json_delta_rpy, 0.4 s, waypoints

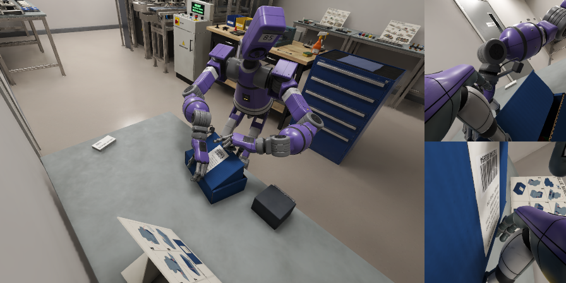R 727 49 71, 37 -23 -90, 55 83 1, 67, tips 15 6 124, 21 88 125, 4 88 125, -13 88 122. L 618 132 156, 13 -56 -82, -19 80 -57, 74, tips 17 14 122, 15 -106 124, 6 -43 75, -10 -40 66. Base. Camera 1248 354 739, -70 -32 -63, -48 87 10

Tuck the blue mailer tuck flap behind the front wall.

{"right": {"position": {"x": 0.0, "y": 0.2, "z": -0.2}, "rotation": {"roll": 0.0, "pitch": 0.0, "yaw": 0.1}, "thumb": {"thumb_x": 0.1, "thumb_y": -0.4, "thumb_z": 0.0}, "index": {"index_x": 0.5, "index_y": 0.0, "index_z": 0.0}, "middle": {"middle_x": 0.0, "middle_y": 0.2, "middle_z": 0.0}, "ring": {"ring_x": 0.0, "ring_y": 0.2, "ring_z": 0.0}}, "left": {"position": {"x": 1.8, "y": -1.8, "z": -0.7}, "rotation": {"roll": -0.4, "pitch": -0.1, "yaw": -0.1}, "grip": 0.60, "thumb": {"thumb_x": -4.3, "thumb_y": -6.3, "thumb_z": 2.0}, "index": {"index_x": 0.0, "index_y": 0.1, "index_z": -0.5}, "middle": {"middle_x": 0.0, "middle_y": 0.1, "middle_z": 0.0}, "ring": {"ring_x": -0.1, "ring_y": 0.0, "ring_z": -0.4}}, "base": {"forward": 0.0, "left": 0.1, "turn_left": 0.0}}
